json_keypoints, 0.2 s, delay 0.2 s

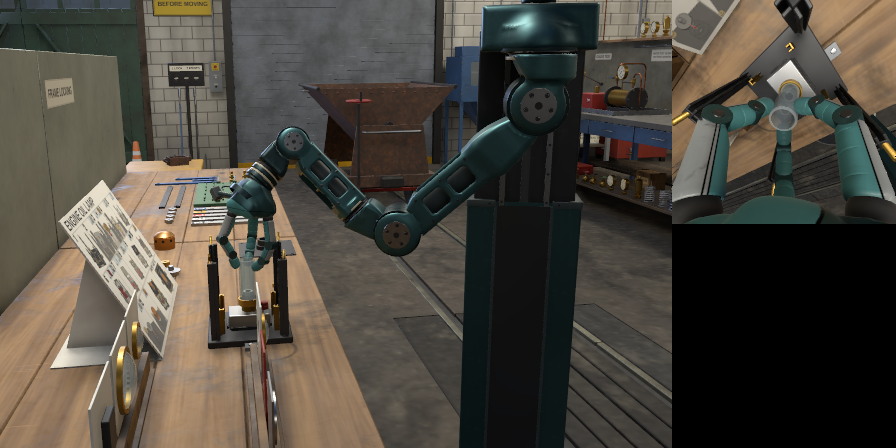R 161 -532 144, 10 -11 -99, -65 75 -15, 27, tips 0 -21 152, 18 11 152, -20 11 152. Base. Camera 1356 -102 517, -95 -20 -23, -20 98 -1
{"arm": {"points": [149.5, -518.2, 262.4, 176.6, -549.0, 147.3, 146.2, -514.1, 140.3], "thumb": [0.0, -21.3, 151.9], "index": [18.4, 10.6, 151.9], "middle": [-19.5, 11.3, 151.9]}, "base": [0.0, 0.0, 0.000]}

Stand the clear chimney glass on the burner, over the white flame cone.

{"arm": {"points": [150.2, -517.9, 258.2, 172.5, -543.1, 142.0, 151.9, -519.4, 137.2], "thumb": [0.0, -11.4, 147.9], "index": [7.2, 3.5, 146.7], "middle": [-8.6, 1.3, 145.9]}}
